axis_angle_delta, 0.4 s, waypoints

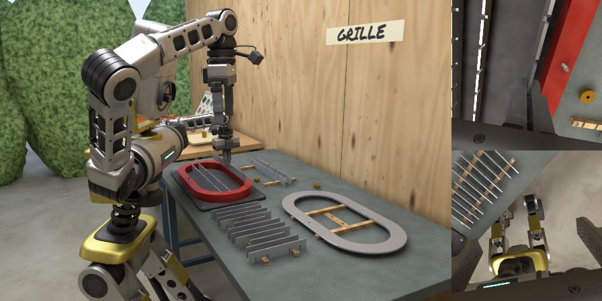R 315 -131 424, 0 0 -100, 0 -100 0, 110. L 185 492 96, 3 2 -100, 83 55 3, 3. Base. Camera 495 -958 569, -21 94 -27, 98 20 -4

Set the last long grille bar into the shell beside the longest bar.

right position: 0.0 0.0 0.0
left position: -3.5 0.2 -1.8; rotation: -0.40 0.92 -0.02 2.0; gripper: 0.0
base: 0.0 0.0 0.0
